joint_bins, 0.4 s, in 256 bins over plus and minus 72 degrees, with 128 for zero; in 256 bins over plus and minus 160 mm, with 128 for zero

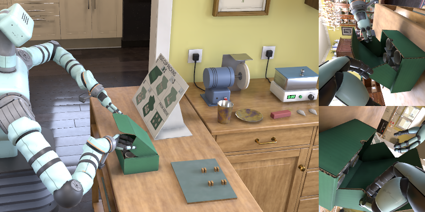R joints 32 52 -55 125 -5 -43 8, 479 -92 126, 94 -5 -35, 9 99 10, 0, tips 13 25 103, 17 34 102, 4 36 103. L joints 53 72 -64 130 37 -35 14, 457 135 153, 67 -5 -74, -13 98 -18, 72, tips 13 3 104, 18 -81 105, 3 -82 105. Torso joints 288. Base. Camera 110 -1597 1106, 26 85 -46, 96 -27 5

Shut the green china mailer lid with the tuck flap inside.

127 128 128 127 127 129 128 0 128 128 128 128 128 128 128 128 128 171 127 93 98 236 148 59 229 128 128 128 128 128 128 128 128 128 130 128 128 128
